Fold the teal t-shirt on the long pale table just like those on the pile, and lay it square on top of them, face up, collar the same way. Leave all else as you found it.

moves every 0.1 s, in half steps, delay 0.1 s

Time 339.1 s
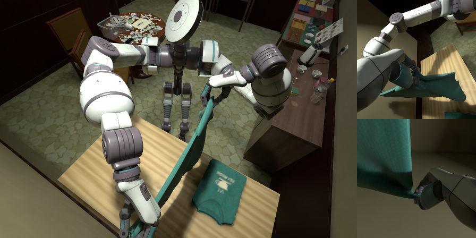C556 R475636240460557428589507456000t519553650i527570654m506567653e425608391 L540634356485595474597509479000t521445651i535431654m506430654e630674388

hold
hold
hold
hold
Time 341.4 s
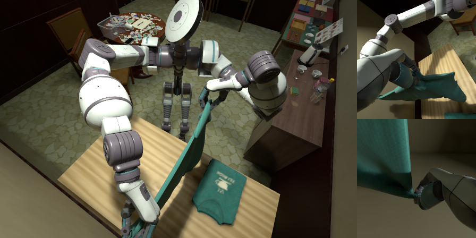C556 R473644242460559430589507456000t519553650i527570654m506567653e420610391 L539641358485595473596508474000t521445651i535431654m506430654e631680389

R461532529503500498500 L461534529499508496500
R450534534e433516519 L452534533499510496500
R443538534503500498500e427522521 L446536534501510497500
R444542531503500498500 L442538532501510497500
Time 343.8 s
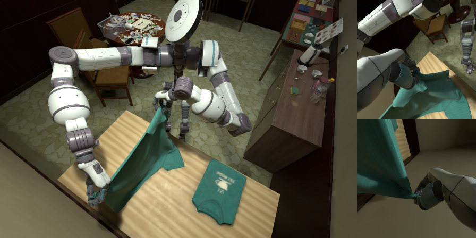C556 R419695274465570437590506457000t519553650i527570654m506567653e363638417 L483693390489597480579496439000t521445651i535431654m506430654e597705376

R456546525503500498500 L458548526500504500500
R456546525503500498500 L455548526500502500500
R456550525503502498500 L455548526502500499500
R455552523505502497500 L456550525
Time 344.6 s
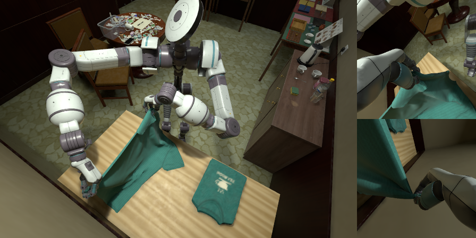C556 R401715284466573441590506456000t519553650i527570654m506567653e353649428 L466713400490598481578496437000t521445651i535431654m506430654e583716376

R455548523503500498500 L456548525
R455550523503500498500 L455550523
R457550522503500498500e486520519 L456552525500500500500
R455550523503500498500 L456550525502500499500
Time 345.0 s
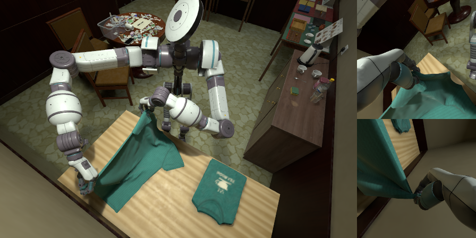C556 R393725288468575443590506457000t519553650i527570654m506567653e350655432 L457723405490598483578496437000t521445651i535431654m506430654e576722378

R455548523503500498500 L456548525
R456550525503500498500 L456548525
R456550525503500498500 L458548524
R460546523503500498500 L458546524503500501500
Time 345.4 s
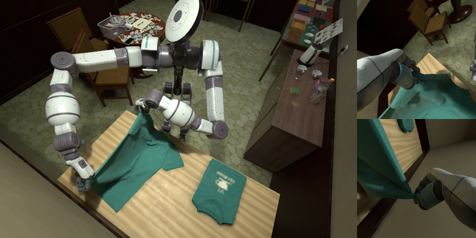C556 R384735293469577444590505457000t519553650i527570654m506567653e347659437 L448733410491598484578496437000t521445651i535431654m506430654e569728379

R461544521504500499500 L461544521
R466540518504500499500 L465540519
R470534516 L471536517
R472532516502500499500 L474530515
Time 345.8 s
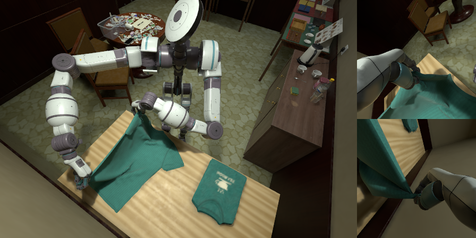C556 R377743297469578446590506457000t519553650i527570654m506567653e344664441 L441741414492599485578497437000t521445651i535431654m506430654e563733382

R477526513502500499500 L477526513500500500500
R481520511 L481520511
R485516506502500499500 L484518508
R487514506 L490514507
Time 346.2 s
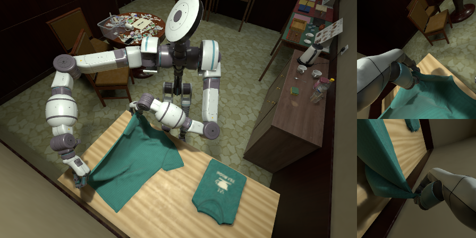C556 R372749300470579447590505457000t519553650i527570654m506567653e343667443 L435747417492599485578497437000t522445651i535431654m506430654e559735383

R492508503 L493506505
hold
hold
hold
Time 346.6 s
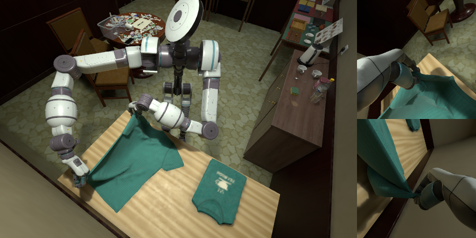C556 R370751301471580447590505457000t519553650i527570654m506567653e343668443 L434749418492599485578497437000t521445651i535431654m506430654e558736384

L500500500502502499500
hold
L500500500500500500500
hold
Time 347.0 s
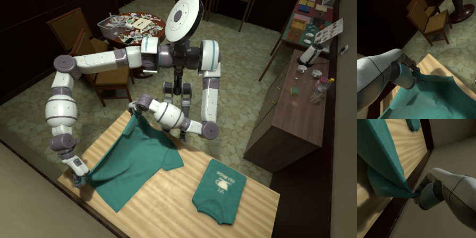C556 R370751301471580447590505457000t519553650i527570654m506567653e343668443 L434749418492599486577497437000t522445651i535431654m506430654e557736384

hold
hold
hold
hold
hold
R500500500
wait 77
R495502503 L497502502
R489506505500496500500 L491506504
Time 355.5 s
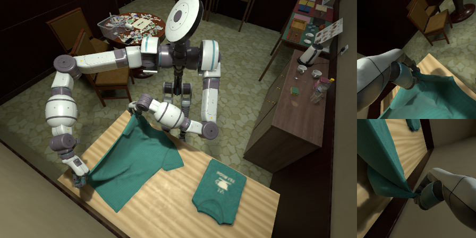C556 R370751301471580447590505457000t519553650i527570654m506567653e343668443 L434749418492599485578497437000t521445651i535431654m506430654e558736384

R483510507500494500500 L484508508
R480510509499492498500 L478510510502500499500
R475514512497492499500 L475514512
R469516514497490499500 L470518513
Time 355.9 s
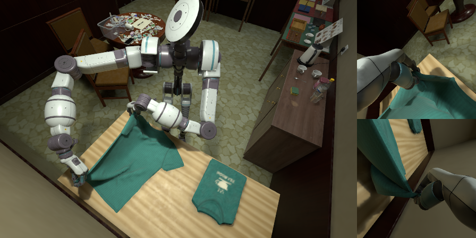C556 R367753303473580446592505461000t519553650i527570654m506567653e342670445 L430751420492599486578497437000t521445651i535431654m506430654e555737384

R462522516497488499500 L465520516
R459522518497486499500 L462522519e466504504
R456526520497484499500 L459524521502502499500e468488495
R456528520497482499500 L457528519e470472484
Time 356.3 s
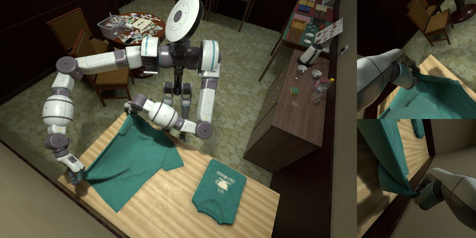C556 R360757306478579442595504469000t519553650i527570654m506567653e341674448 L423755423493599486578497437000t521445651i535431654m506430654e549738386

R453528520497482499500 L456526518503500501500e472460480
R456534520499484498500 L459530521e472462480
R455530519497484499500 L457530519e470462484
R456534520498484501500 L459532521e466482496
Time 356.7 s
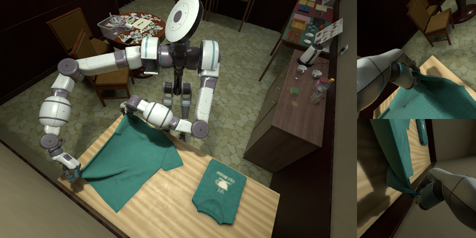C556 R351763310486577438598502481000t519553650i527570654m506567653e341679450 L415761427494599488578497437000t521445651i535431654m506430654e542731382

R456532520498484501500 L460532520503500501500
R457534519499484498500 L461534521
R458532517499486498500 L462534519
R459536518499488498500 L460536520502502499500
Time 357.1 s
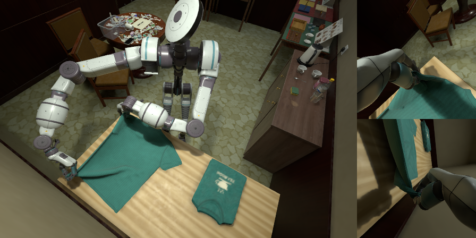C556 R343769314494576436600502492000t519553650i527570654m506567653e341683449 L407767431494599489578498437000t521445651i535431654m506430654e535730383

R461538517497490499500 L462536519
R459538518497490499500 L462536519503500501500
R459538518500488500500 L464538518
R461538517500488500500 L462540519
